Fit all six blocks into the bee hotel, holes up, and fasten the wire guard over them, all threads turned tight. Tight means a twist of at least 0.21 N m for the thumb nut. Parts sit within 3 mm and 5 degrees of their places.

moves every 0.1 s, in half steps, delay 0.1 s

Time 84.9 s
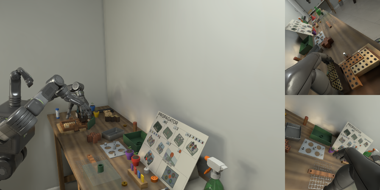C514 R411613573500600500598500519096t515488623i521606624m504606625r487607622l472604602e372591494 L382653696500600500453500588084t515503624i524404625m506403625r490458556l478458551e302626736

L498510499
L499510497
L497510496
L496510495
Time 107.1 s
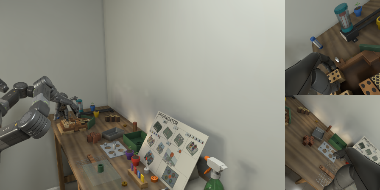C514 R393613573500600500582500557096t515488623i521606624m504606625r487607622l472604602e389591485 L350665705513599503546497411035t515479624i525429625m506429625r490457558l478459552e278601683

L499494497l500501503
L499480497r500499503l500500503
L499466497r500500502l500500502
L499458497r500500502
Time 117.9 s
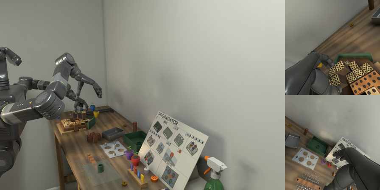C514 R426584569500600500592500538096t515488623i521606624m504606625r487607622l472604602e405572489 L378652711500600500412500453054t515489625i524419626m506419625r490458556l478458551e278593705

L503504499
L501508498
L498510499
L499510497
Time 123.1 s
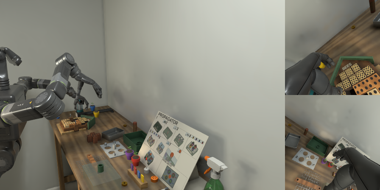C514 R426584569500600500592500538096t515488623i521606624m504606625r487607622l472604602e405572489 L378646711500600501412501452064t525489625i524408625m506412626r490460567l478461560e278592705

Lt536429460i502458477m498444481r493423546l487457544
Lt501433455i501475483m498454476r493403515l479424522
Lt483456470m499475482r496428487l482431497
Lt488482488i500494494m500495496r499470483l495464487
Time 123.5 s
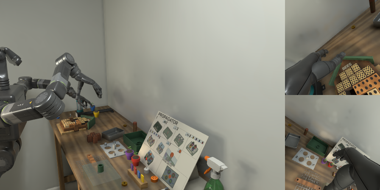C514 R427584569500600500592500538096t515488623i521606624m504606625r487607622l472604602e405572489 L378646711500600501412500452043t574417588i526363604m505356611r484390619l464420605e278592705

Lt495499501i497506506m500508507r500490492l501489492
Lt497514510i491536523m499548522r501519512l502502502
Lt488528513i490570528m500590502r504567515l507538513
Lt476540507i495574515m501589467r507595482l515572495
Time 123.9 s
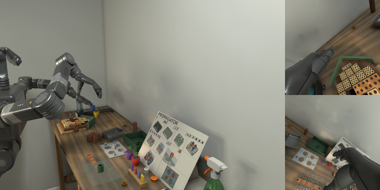C514 R427584569500600500592500538096t515488623i521606624m504606625r487607622l472604602e405572489 L378646711500600501412501452010t557407584i519382618m504381623r483373612l460386593e278592705

Lt469542496i500555501m502554453r506571453l515568467
Lt477529493i501526496r504530451l504537458
Lt487514496
Lt494503496i500503499m501501494r500500493l504500491
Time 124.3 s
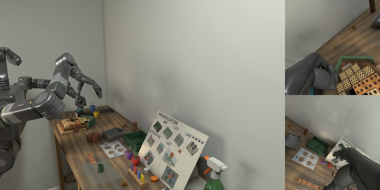C514 R427584569500600500592500538096t515488623i521606624m504606625r487607622l472604602e405572489 L378646711500600501412501452000t527453584i517449625m506456579r490460570l476462565e278592705

L497498496t498502499r500500498l502500497
L482506491500498500500t498501499m500500497
L464520483498496499500t499501498
L449546477498494499500t499500498e462490486
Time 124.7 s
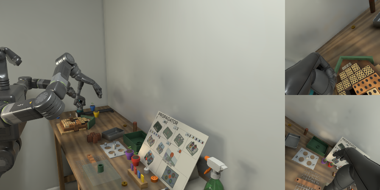C514 R427584569500600500592500538096t515488623i521606624m504606625r487607622l472604602e405572489 L377647711500600501413501452000t523456583i517452625m506457575r490460566l478462560e277592705

L446564473498492499500t499500498e462494486
L463562480
L481550490
L497536496
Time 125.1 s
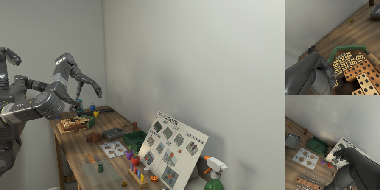C514 R426584569500600500592500538096t515488623i521606624m504606625r487607622l472604602e405572489 L367658706501600500415501448000t521456581i517453624m506456575r490460566l478462560e270590703

L501526498
L504520497
L501520498
hold
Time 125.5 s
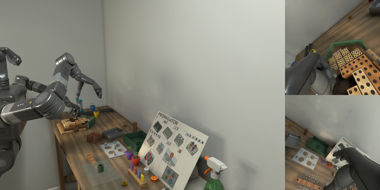C514 R427584569500600500592500538096t515488623i521606624m504606625r487607622l472604602e405572489 L367664706501600500415500448000t521456580i517453624m506456575r490460566l478462560e272591703

hold
L499498497
hold
hold
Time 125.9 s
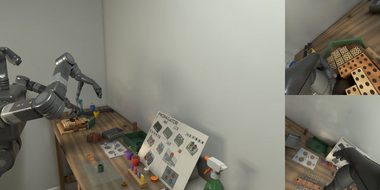C514 R426584569500600500592500538096t515488623i521606624m504606625r487607622l472604602e405572489 L367665706501600500415500448000t521456580i517453624m506456575r490460566l478462560e272591703

L503496499
L506496501
L510498503
L510498503
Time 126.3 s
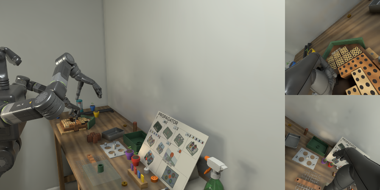C514 R426584569500600500592500538096t515488623i521606624m504606625r487607622l472604602e405572489 L368665707501600500415500448000t521456580i517453624m506456575r490460566l478462560e273591703

L510498503
L510496503
L508498502
hold
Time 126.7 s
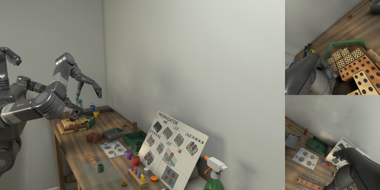C514 R426584569500600500592500538096t515488623i521606624m504606625r487607622l472604602e405572489 L369665708501600500415500448000t521456580i517454624m506456575r490460566l478462560e274592704

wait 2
L497492496
L496486495i499497501
L496478495
L497472496
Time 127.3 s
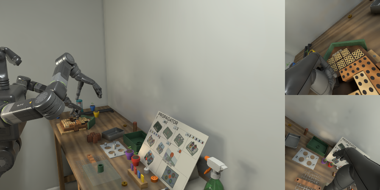C514 R426584569500600500592500538096t515488623i521606624m504606625r487607622l472604602e405572489 L369664707501600500415500448000t521456580i517453624m506456575r490460566l478462560e273591704

L499460497
L501452498
L501456498
L501468498
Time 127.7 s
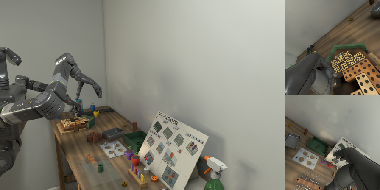C514 R426584569500600500592500538096t515488623i521606624m504606625r487607622l472604602e405572489 L369658707501600500415501448000t521456580i517452625m506456575r490460566l478462560e271591703

hold
L501494498
hold
hold
hold
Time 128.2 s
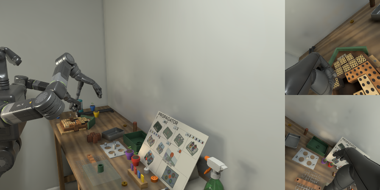C514 R426584569500600500592500538096t515488623i521606624m504606625r487607622l472604602e405572489 L369654707501600500415500448000t521456580i517452625m506456575r490460566l478462560e271590703

hold
Lt499499508i499492502m500500504
Lt498508529i500473504m499496521
Lt495532542i502458503m499474543
Lt495551533i504453498m500448544
Lt497545514i506468496m501448526l501499500
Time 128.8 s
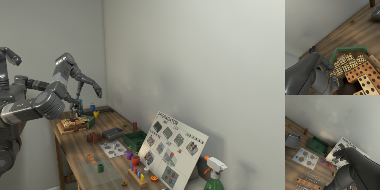C514 R426584569500600500592500538096t515488623i521606624m504606625r487607622l472604602e405572489 L369654707501600500415500448027t518474618i518420629m505443610r490460566l478462560e271590703

Lt499527500i504482496m501464507
Lt499511497i503491497m501483499
hold
Li501497499
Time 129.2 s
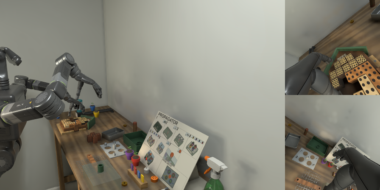C514 R426584569500600500592500538096t515488623i521606624m504606625r487607622l472604602e405572489 L369654707501600500415500448096t515511623i523397625m506396625r490460566l479461560e271590703

L503496495t500500501i501498499m500500501
L509486482502508501500i501497499m500500501
L522476464502518501500
L542476434500536500500
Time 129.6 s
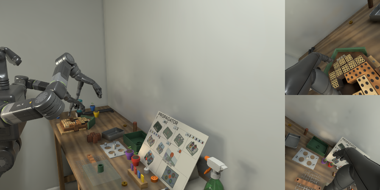C514 R426584569500600500592500538096t515488623i521606624m504606625r487607622l472604602e405572489 L370653706500600500413500450096t515512623i524397625m506394626r490460566l479461560e271590703

L561482408499552502500
L572488391499568502500
L572490391500574500500
L569492392498580499500
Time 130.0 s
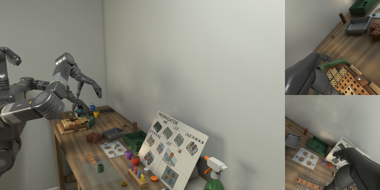C514 R427584569500600500592500538096t515488623i521606624m504606625r487607622l472604602e405572489 L383649686499600500400499491096t515512623i524396625m506394626r490460566l479461560e284595707

L568492394500582500500
L568492394500584500500
L567492395501582498500e616522499
L567490395499582497500
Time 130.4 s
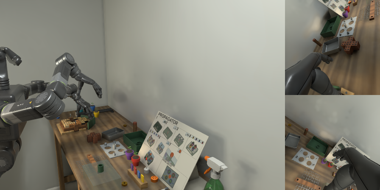C514 R427584569500600500592500538096t515488623i521606624m504606625r487607622l472604602e405572489 L396648665499600500411499545096t515512623i524396625m506394626r490460566l479461560e305601708

L568490394500580500500
L569492387500576500500
L568498389500570500500
L557518406498554499500
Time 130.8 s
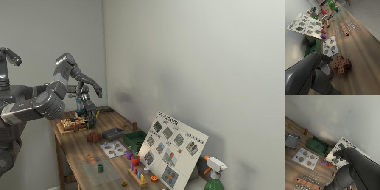C514 R427584569500600500592500538096t515488623i521606624m504606625r487607622l472604602e405572489 L410647645499600500444499583096t515512623i524396625m506394626r490460566l479461560e331605702

L544536426499538497500
L523546458501520498500
L508540484501508498500
L500524500
